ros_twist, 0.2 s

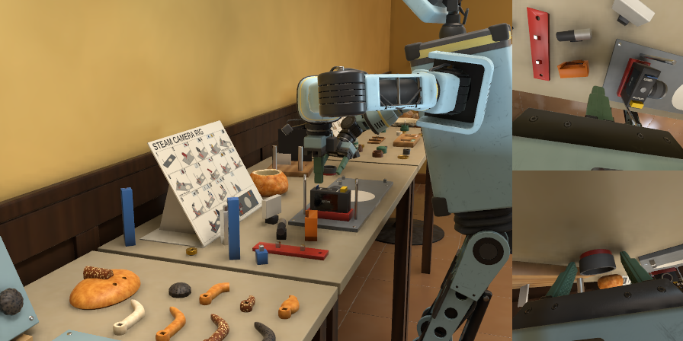R 508 -418 868, 23 67 -71, -94 33 0, 79. L 333 261 1001, -1 -1 -100, 2 -100 1, 0. Base. Camera -139 1731 1376, 40 -89 -22, -91 -40 -2

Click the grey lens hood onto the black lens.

right_twist: {linear: {x: 0.000, y: 0.000, z: 0.000}, angular: {x: 0.00, y: 0.00, z: 0.02}}
right_gripper: {position: 0.044}
left_twist: {linear: {x: 0.000, y: 0.000, z: 0.000}, angular: {x: 0.00, y: 0.00, z: 0.00}}
left_gripper: {position: 0.000}
cmd_vel: {linear: {x: 0.000, y: 0.000}, angular: {z: 0.00}}
